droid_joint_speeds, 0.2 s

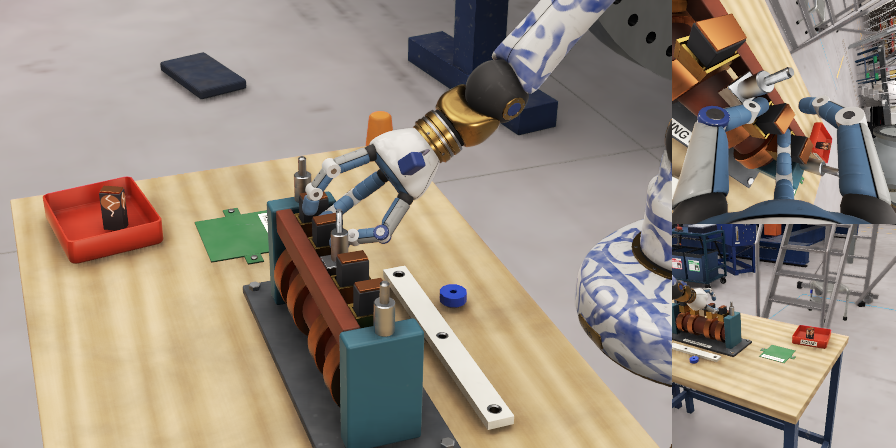R joints -34 6 -37 135 -19 -20 79, 575 -1 180, 85 3 -52, 29 -86 42, 40, tips 0 -28 146, 24 14 146, -24 14 147. Torso joints 496. Camera 897 1100 832, -25 -83 -50, -95 30 -1

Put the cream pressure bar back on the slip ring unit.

[-0.10, -0.27, -0.05, 0.08, 0.21, 0.18, -0.30, 0.72, 0.000, 0.000, 0.000, 0.000, 0.000, 0.000, 0.000, 0.000, 0.000, 0.000]
